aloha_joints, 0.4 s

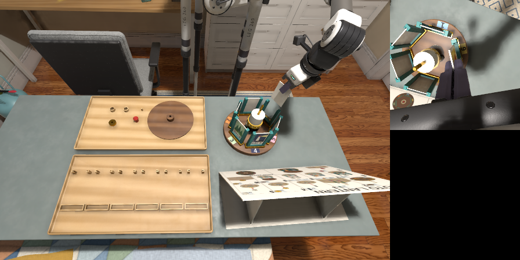R joints -106 102 85 112 66 99 125, 501 303 1026, -18 -17 -97, -74 68 1, 1. Torso joints 680. Base. Camera 1018 111 1509, -50 -11 -86, -25 97 2
[-1.845, 1.774, 1.491, 1.951, 1.157, 1.726, 2.183, 0.01, 0.680, 0.000, 0.000, 0.000]

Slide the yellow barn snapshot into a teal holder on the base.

[-1.858, 1.757, 1.500, 1.968, 1.177, 1.707, 2.184, 0.00, 0.680, 0.000, 0.000, 0.000]
